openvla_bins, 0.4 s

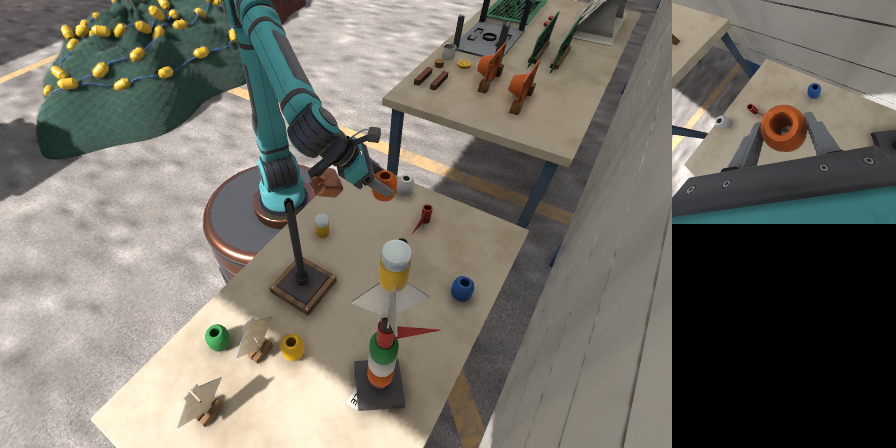R 114 -99 914, 72 40 57, 12 74 -66, 57. Camera 981, -4 -66 -75

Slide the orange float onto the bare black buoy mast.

62 120 92 128 143 146 120
